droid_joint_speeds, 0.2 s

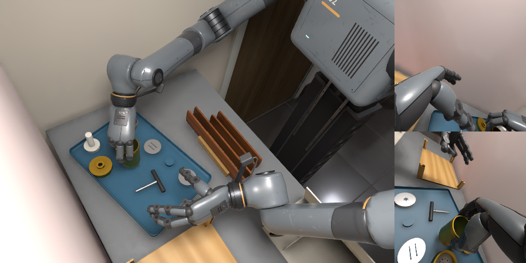R joints 28 26 -26 89 53 -69 -27, 613 -115 107, 0 -1 -100, 54 84 -1, 48, tips 16 14 123, 26 78 125, 6 78 125, -13 42 57. L joints 91 55 -139 106 -39 -56 -127, 586 85 197, 47 -80 -37, -86 -51 1, 96, tips 17 13 122, 29 -106 123, 6 -107 125, -13 -40 67. Torso joints 746. Base. Camera 723 313 832, -35 -45 -82, -87 47 12

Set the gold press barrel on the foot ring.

[0.48, 0.18, 0.00, -0.63, 1.15, -0.54, -1.73, 0.66, 0.000, 0.000, 0.000, 0.000, 0.000, 0.000, 0.000, 0.000, 0.000, 0.000, 0.000, 0.000, 0.00, -0.01, 0.00, 0.00, 0.01, 0.00, -0.01, 0.00, 0.000, 0.000, 0.000, 0.000, 0.000, 0.000, 0.000, 0.000, 0.000, 0.000, 0.000, 0.000, 0.000, 0.000, 0.000, 0.00]
